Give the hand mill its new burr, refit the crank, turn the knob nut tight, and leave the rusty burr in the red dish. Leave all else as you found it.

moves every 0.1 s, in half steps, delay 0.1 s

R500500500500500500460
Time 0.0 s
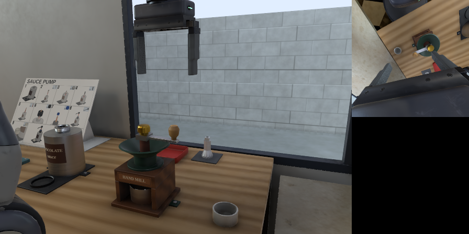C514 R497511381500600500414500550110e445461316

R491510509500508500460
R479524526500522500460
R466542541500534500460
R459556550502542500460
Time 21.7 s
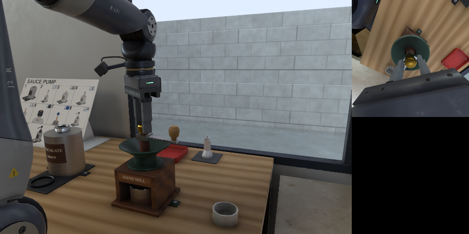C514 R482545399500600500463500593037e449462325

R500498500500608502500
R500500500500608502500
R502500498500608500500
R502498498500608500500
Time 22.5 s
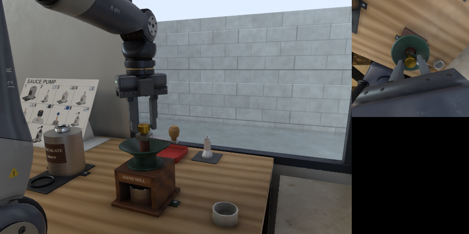C514 R482545400500600500595500530037e449462326

R500500500500558500500
R500498500500518500500
hold
R500500498500500500482
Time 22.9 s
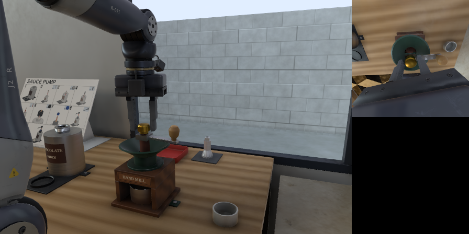C514 R482545400500600500599500484037e449462326

hold
hold
hold
R500498500500488500500
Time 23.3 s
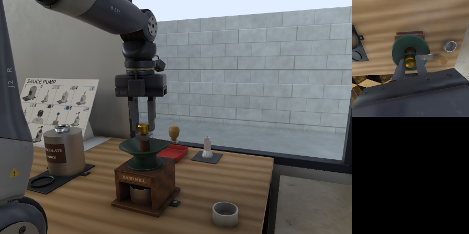C514 R482545399500600500599500484028e449462326

R500498500500450500500
R500498500500412500500
R500498500500394500500
R500498498500390500500
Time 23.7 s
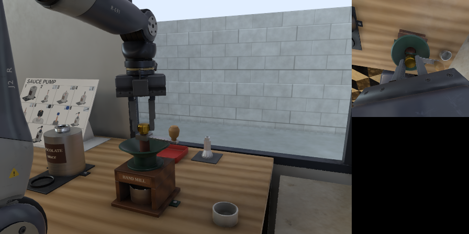C514 R482545399500600500598500519028e449462326

R500498500500392500500
R500498500500392500500
R500498500500392500500
R500498500500392498500
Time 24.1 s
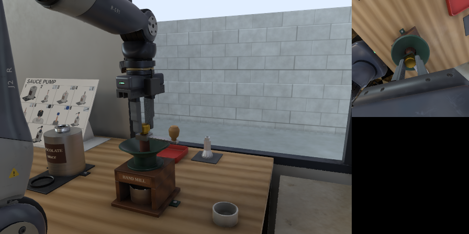C514 R482545399500600500552500585028e449462326

R500498500500392498500
R500498500500392500500
R500498500500392500500
R500498500500390500500
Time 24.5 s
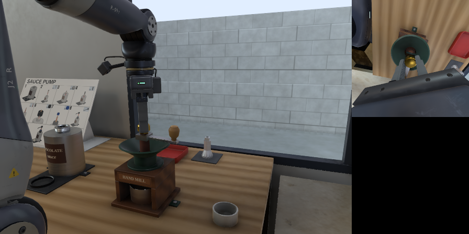C514 R482545399500600500474500597028e449462326

R500498500500392500500
R500498500500392500500
R500498500500392498500
R500498500500392498500
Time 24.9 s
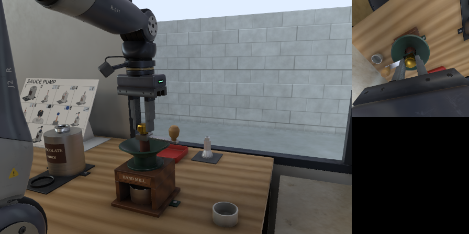C514 R482545399500600500411500545028e449462326

R500498500500392500500
R500498500500392500500
R500498500500392498500
R500498500500390498500
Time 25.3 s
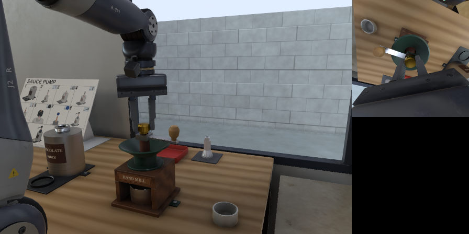C514 R482545399500600500406500467028e449462326

R500498500500392498500
R500498500500392498500
R500498500500392498500
R500498500500390500500
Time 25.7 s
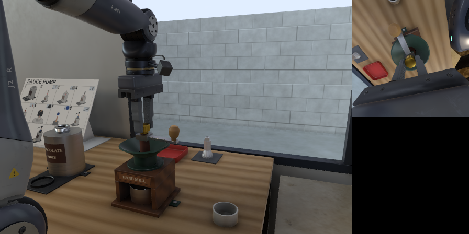C514 R482545399500600500460500408028e449462326

R500498500500390500500
R500498500502390500500
R500498500500392500500
R500498500500402498500
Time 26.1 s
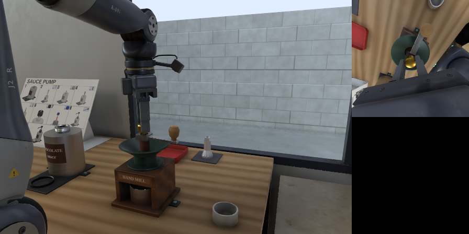C514 R482545399500600500541500409028e449462326

R500498500502442500500
R500498500500480500500
hold
hold
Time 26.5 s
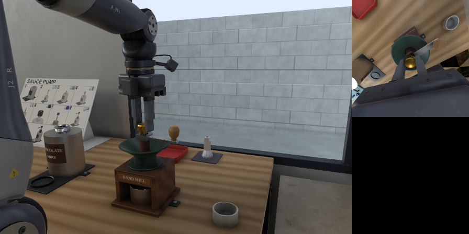C514 R482545399500600499577500437028e449462326

R500498500502500500510
R500498500500500500509
R500498500500500500500
R500500498
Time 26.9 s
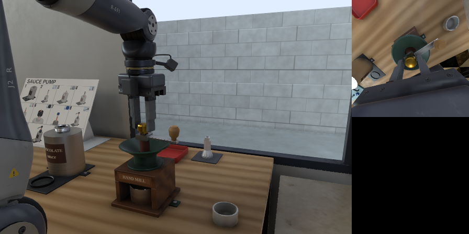C514 R482545400500600500578500437037e449462326

R500500496500510500500
R500500498500548500500
R500500500500586500500
R500498500500602500500
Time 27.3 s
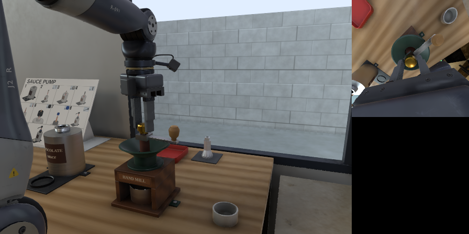C514 R482545400500600500560500420037e449462326

R500498498500602500500
R500500498502604500500
R500500498502604500500
R500500498500604502500
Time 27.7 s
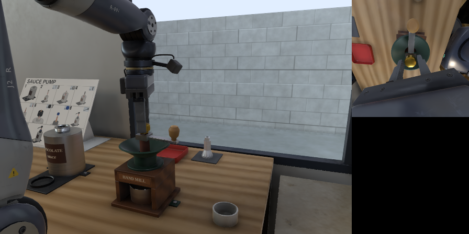C514 R482545399500600500486500401037e449462325

R502500500500604502500
R502500500500604500500
R500498498500602500500
R500498498500604500500
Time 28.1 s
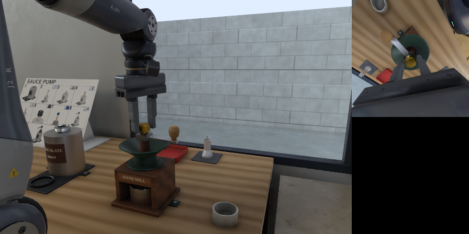C514 R482545400500600500420500440037e449462326

R500500498500604500500
R500500500500602500500
R500500500502604500500
R500498498502604500500
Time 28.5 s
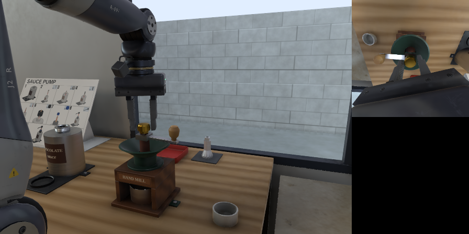C514 R482545400500600500401501513037e449462326

R500498498500606502500
R500500500500604502500
R502500500500602500500
R500500498500604500500
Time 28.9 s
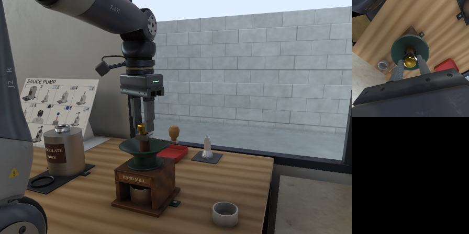C514 R482545400500600500440500580037e449462326

R500500498502604500500
R500498498502602500500
R500498498500602500500
R500500500500604500500
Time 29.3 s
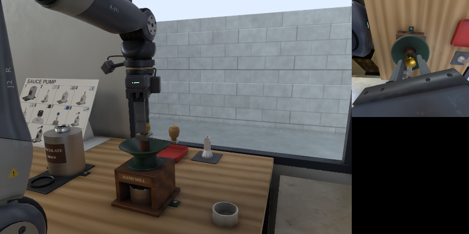C514 R482545399500600500514500599037e449462325

R500500500500594500500
R502498498502556500500
R502498498502520500500
R500500498
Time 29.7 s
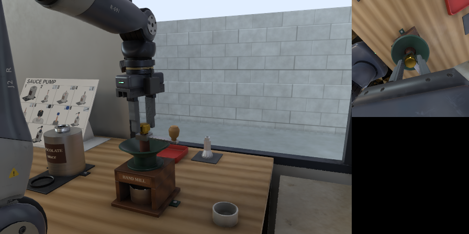C514 R482545399500600500563500578037e449462325

R500500500500500500482
hold
hold
hold
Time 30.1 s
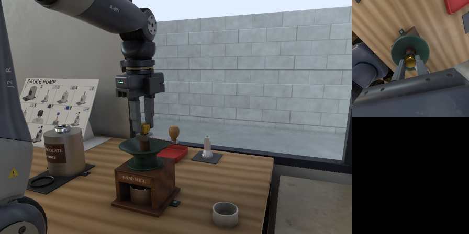C514 R482545400500600500564500577029e449462325

R500500498500488500500
R500500498500452500500
R500500498500416500500
R500498498500400500500
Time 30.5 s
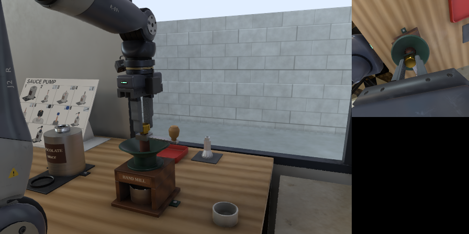C514 R482545399500600500542500591028e449462325

R500498500498398500500
R500498500498398500500
R500498500500396500500
R500498500500394500500
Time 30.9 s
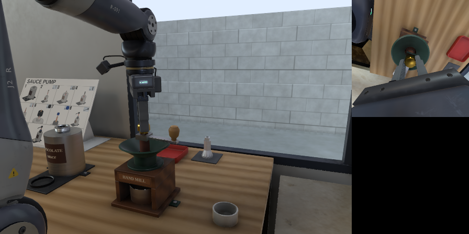C514 R482545399500600500467500594028e449462325

R500498500500396498500
R500498500500396498500
R500498500500398500500
R500498500500396500500
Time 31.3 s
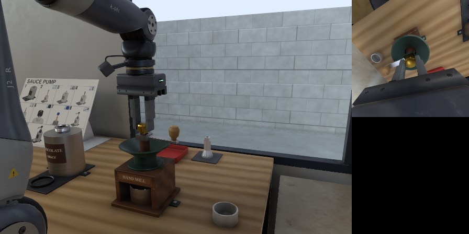C514 R482545399500600500410500543028e449462325

R500496500500396498500
R500496500500396498500
R500496500500394498500
R500496500500396498500
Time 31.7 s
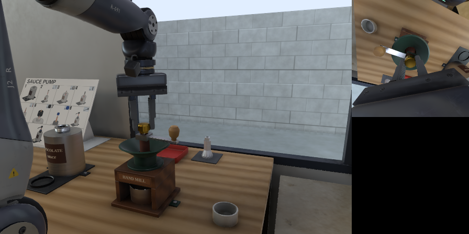C514 R482545399500600500406500467028e449462325

R500496500500396498500
R500496500500398498500
R500496500500396498500
R498496500500394498500
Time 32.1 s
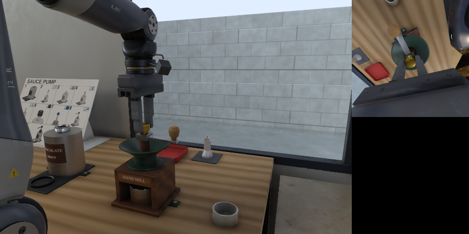C514 R482545399500600500457500410028e449462326

R498494500500398500500
R498494500500396500500
R498494500502396500500
R498494500500396500500
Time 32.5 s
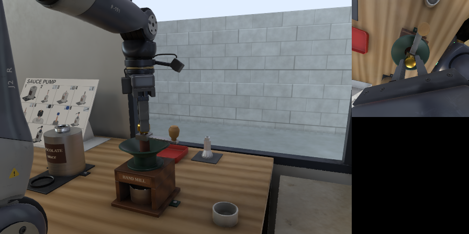C514 R482545399500600500533500406028e449462326

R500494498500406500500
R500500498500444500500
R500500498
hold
